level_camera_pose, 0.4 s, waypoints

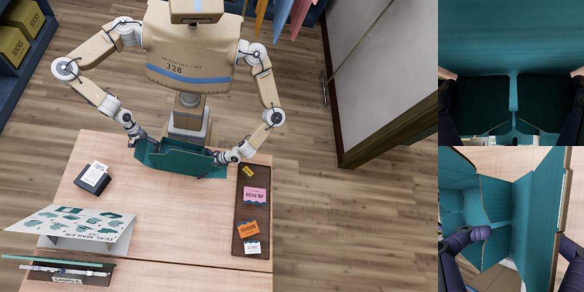R -199 1169 509, 42 87 -28, -89 45 6, 46, tips 0 -31 130, 0 32 130. L 58 1287 501, -74 67 5, -6 2 -100, 126, tips 0 87 138, 0 -81 141. Base. Camera 1303, 11 90 42, 99 -13 0
R450792377542587472411545506046t500500500i500500500 L514822375426567505494502400126t500500500i500500500 B500500500

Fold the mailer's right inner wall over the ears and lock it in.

R469790376545582465413550506045i500497500 L514822376426567506494503400126t500486507i500519507
